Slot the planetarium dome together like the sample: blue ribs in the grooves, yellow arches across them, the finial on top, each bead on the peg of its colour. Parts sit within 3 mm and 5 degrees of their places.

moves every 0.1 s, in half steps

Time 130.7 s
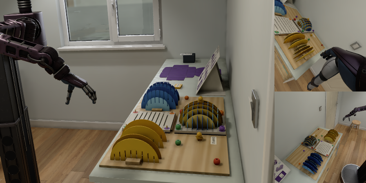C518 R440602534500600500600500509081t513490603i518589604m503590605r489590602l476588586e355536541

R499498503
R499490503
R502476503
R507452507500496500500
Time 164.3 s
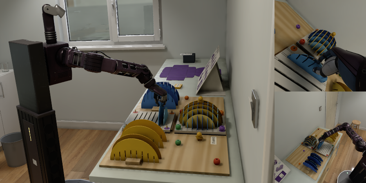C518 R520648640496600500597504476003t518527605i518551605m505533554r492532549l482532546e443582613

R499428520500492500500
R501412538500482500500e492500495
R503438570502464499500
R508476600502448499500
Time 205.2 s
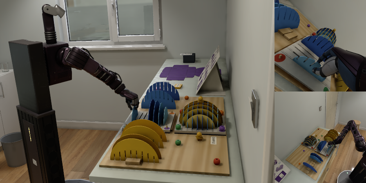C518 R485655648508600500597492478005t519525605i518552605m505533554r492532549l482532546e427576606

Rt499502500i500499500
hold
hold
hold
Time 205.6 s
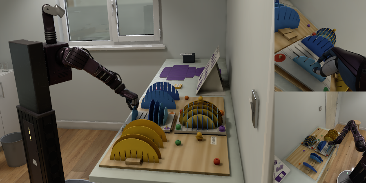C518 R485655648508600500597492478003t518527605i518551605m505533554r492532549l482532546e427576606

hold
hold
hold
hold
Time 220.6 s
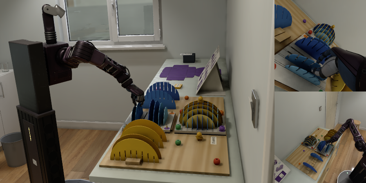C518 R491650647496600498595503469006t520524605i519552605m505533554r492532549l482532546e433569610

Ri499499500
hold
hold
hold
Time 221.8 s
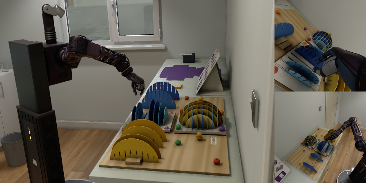C518 R493634650496600498598503480003t518527605i518551605m505533554r492532549l482532546e428563610

R535496558502446499500
R537508560502444499500
R533512562502444499500
R532512560502444499500
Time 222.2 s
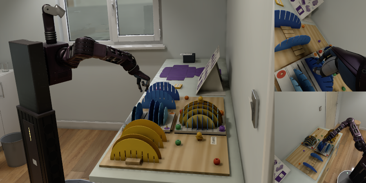C518 R500635662497600498598503521003t518527605i518551605m505533554r492532549l482532546e435566612

R532510560502444499500
R532512560502444499500
R532512560502444499500
R533512557502446499500
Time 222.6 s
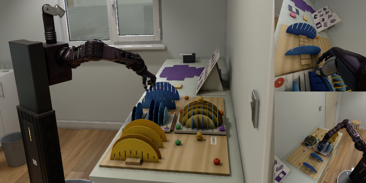C518 R508637675498600498581502558003t518527605i518551605m505533554r492532549l482532546e446571617

R534512559502444499500
R531512559502444499500
R531512559502444499500
R530510557501446497500
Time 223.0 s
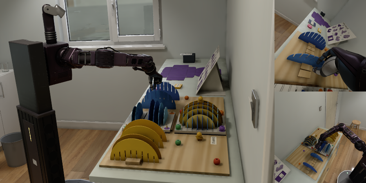C518 R515640687499600499551501586003t518527605i518551605m505533554r492532549l482532546e457582623

R526508550501454497500
R520506542502462499500
R513504527502474499500
R506502517499484498500
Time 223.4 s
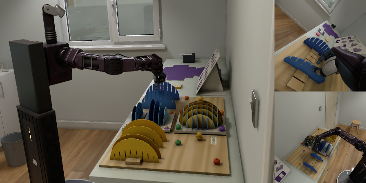C518 R520642696500600500525500597003t518527605i518551605m505533554r492532549l482532546e465592632

R503500508499492498500
hold
hold
hold
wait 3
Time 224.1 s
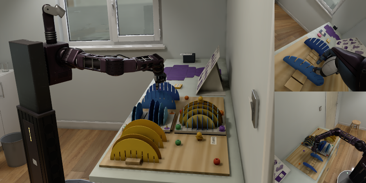C518 R521642696500600500522500598003t518527605i518551605m505533554r492532549l482532546e466593633

hold
hold
R497500499
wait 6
R498512501
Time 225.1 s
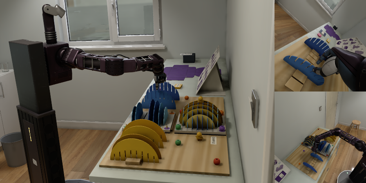C518 R521642696500600500522500598003t518527605i518551605m505533554r492532549l482532546e466593633

R498524501
R497528499
R497526499
R498516501
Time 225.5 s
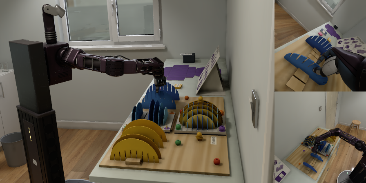C518 R521647696500600500522500598003t518527605i518551605m505533554r492532549l482532546e466594633

hold
hold
hold
Rt500507499i500493499
hold
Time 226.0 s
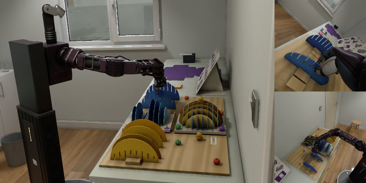C518 R521648696500600500522500598000t518530605i518548605m505533554r492532549l482532546e466594633

hold
Rt500503500
Rt500504500i499496499
Rt500506500i499495499
Rt499507499i499493499
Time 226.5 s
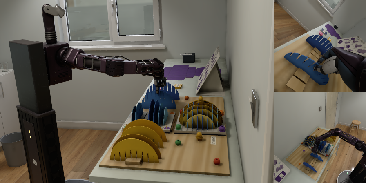C518 R521648696500600500522500598000t518533605i517545605m505533554r492532549l482532546e466594633

Rt499508498i499492498
Rt500508496i499491496
Rt501508495i500494497
hold
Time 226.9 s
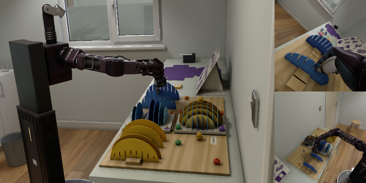C518 R521648696500600500522500598000t517533605i517544605m505533554r492532549l482532546e466594633

hold
R497480502
R497456502
R496422498504502499500
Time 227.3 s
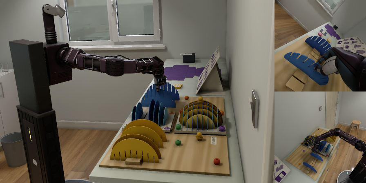C518 R521644696500600500522500598000t518533604i518544605m505533554r492532549l482532546e466593633

R493398490509510499500
R482406469508528497500
R472430446503548498500
R467450435501558497500e432438439
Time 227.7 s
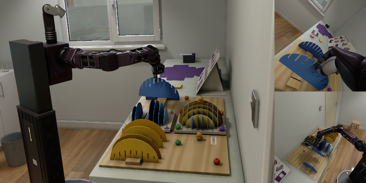C518 R518626690503600504541495591000t518534603i518545605m505533554r492532549l482532546e458583624

R466462434499558498500
R467466435500558500500
R468468437498558501500
R468466437497560499500
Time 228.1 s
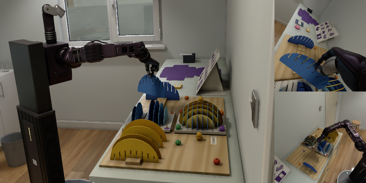C518 R511618675505600502576495565000t518534603i518545605m505533554r492532549l482532546e442570615

R470466439497560499500
R470466439498560501500e442458488
R470466439500560500500
R470468439499558498500
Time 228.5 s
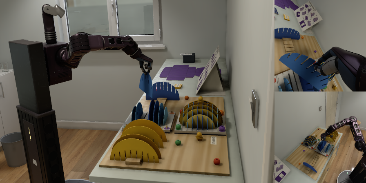C518 R504611661506600498596495527000t518534603i518545605m505533554r492532549l482532546e428560612

R470474439497558499500
R471504440497558499500
R474540445497552499500
R484568465500534500500
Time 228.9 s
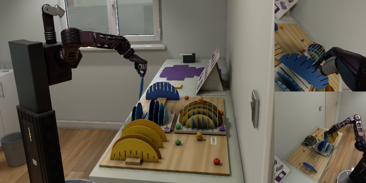C518 R498612648505600494599494486000t518534603i518545605m505533554r492532549l482532546e421554612

R494576487500516500500
R497562499
R499538503
R498518504
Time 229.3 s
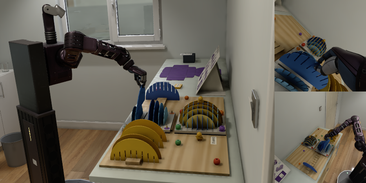C518 R497625646505600494598494479000t518534603i518545605m505533554r492532549l482532546e424558611

R498504504
hold
hold
hold
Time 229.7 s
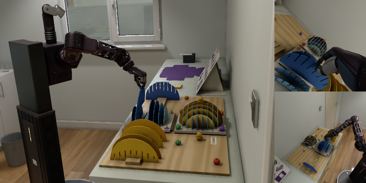C518 R497626646505600494598494479000t518534603i518545605m505533554r492532549l482532546e424559611

hold
R501500504
hold
hold
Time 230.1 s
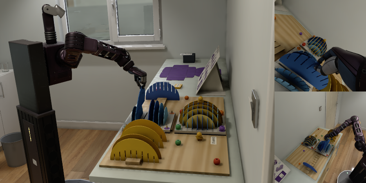C518 R497626646505600494598494479000t518534603i518545605m505533554r492532549l482532546e424559611

hold
R499514503497502495500
R498532504495502489500
R498546504493500486500
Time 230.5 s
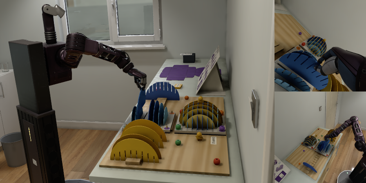C518 R497629646508599492597490478000t518534603i518545605m505533554r492532549l482532546e426561610

R498552504493500486500
R499544506496500491500
R498532504497500495500
R498516501
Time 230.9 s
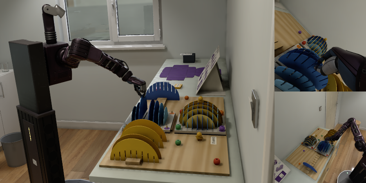C518 R497638646516598489596482479000t518534603i518545605m505533554r492532549l482532546e430567610

R499504503
R499500503
hold
hold
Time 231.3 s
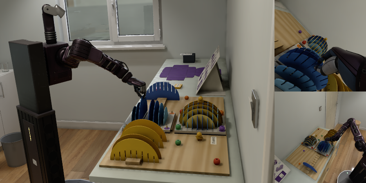C518 R497639646516598488596482479000t518534603i518545605m505533554r492532549l482532546e430567610

hold
hold
R499500503
R497506502499500498500
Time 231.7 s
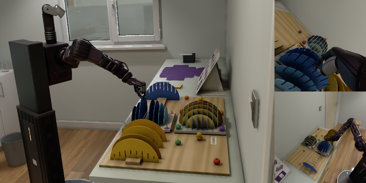C518 R497639646516598488596482479000t518534603i518545605m505533554r492532549l482532546e430567610

R497510502498500497500
R497510502498500497500
R498508504
R498508504
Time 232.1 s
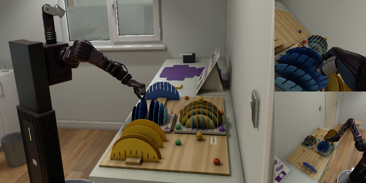C518 R497641646518598487596480479000t518534603i518545605m505533554r492532549l482532546e431568610

R498508504
R499508503
R499508503
R501506504502500499500
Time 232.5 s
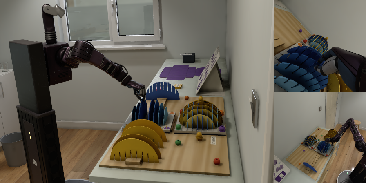C518 R496643646518598487596480479000t518534603i518545605m505533554r492532549l482532546e432569610

R500504507506500498500
R501504504509500499500
R498506497508500502500
R497508495506500501500
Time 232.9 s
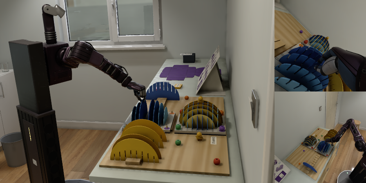C518 R497645646518598492596481478000t518534603i518545605m505533554r492532549l482532546e431570609

R499508498
R500510500498500501500
R499508503497500502500
R499504503
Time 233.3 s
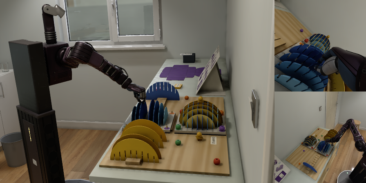C518 R496647646517598492596482478000t518534603i518545605m505533554r492532549l482532546e432570609

hold
hold
Rt504494500i500508500
Rt506491499
Rt507489499i499508500
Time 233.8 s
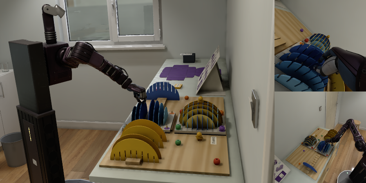C518 R496647646517598492596482478000t521530603i518550605m505533554r492532549l482532546e432570609

Rt501495501i500504500
Rt496500502i500500501
Rt495503502i500498500
Rt496502501i500498500
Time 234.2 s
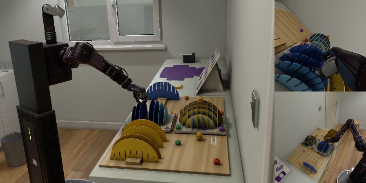C518 R496647646517598492596482478005t520526604i517553606m505533554r492532549l482532546e432570609

hold
hold
hold
R499480503
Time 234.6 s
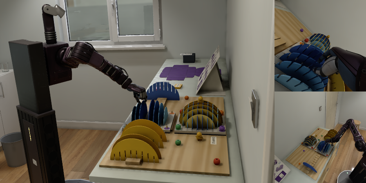C518 R496647646517598492596482478004t518526605i517552605m505533554r492532549l482532546e432570609

R501458504500498500500
R505430518499492503500
R511414538499482503500
R524438573498466504500
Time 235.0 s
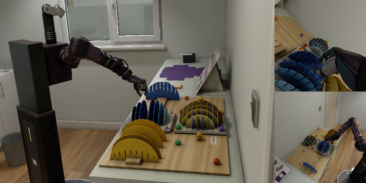C518 R498634649516598493597483484004t518526605i517551605m505533554r492532549l482532546e428564610

R535478601497450507500e551512517
R542504616497442507500e573532524
R544512619499440506500
R540516617499442506500
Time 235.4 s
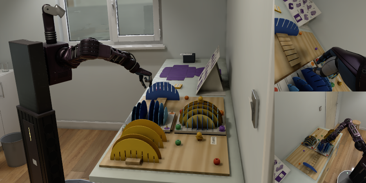C518 R506632672513599497596488524004t518526605i517551605m505533554r492532549l482532546e442568615

R540516617497442507500
R541516619497442507500
R541516619497442507500
R542516616499442506500
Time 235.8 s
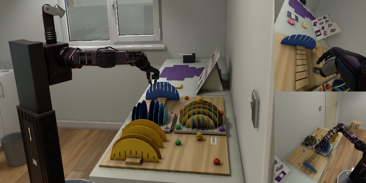C518 R515635697508600500578494562004t518526605i517551605m505533554r492532549l482532546e459584625

R542516616499440506500
R541516619496440505500
R539514618496442505500e556574630
R533512605498448504500e544542626
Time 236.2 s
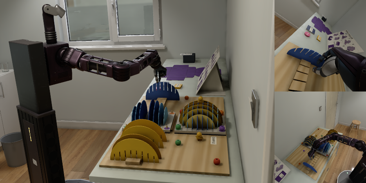C518 R525639722502600501545499589004t518526605i517551605m505533554r492532549l482532546e473604649

R526510583499458503500
R517506556498470501500
R510504534500482500500
R503500515499492498500
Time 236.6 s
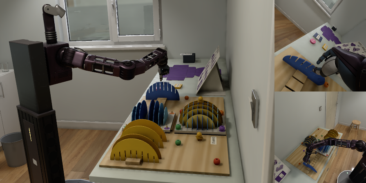C518 R529640735500600500523500597004t518526605i517551605m505533554r492532549l482532546e478607667

hold
R499498498
hold
hold
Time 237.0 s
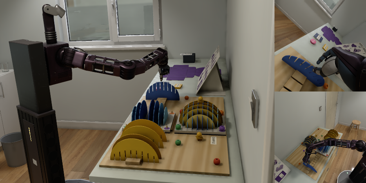C518 R530640736500600500522500598004t518526605i517551605m505533554r492532549l482532546e478607669

hold
hold
hold
hold
R494498499
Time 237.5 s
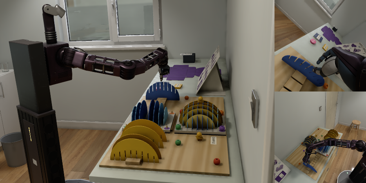C518 R530641736500600500522500598004t518526605i517551605m505533554r492532549l482532546e478607668

R493498497
hold
hold
R498498501
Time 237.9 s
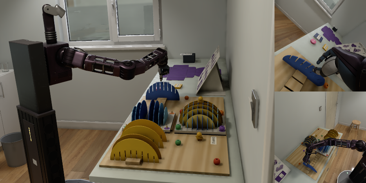C518 R529640735500600500522500598004t518526605i517551605m505533554r492532549l482532546e478607668

hold
hold
hold
hold
R497510499
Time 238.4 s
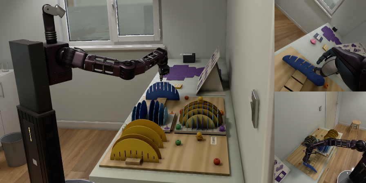C518 R529641735500600500522500598004t518526605i517551605m505533554r492532549l482532546e478607668

R499522498501500502500
R500526500
R498524501
R497514499
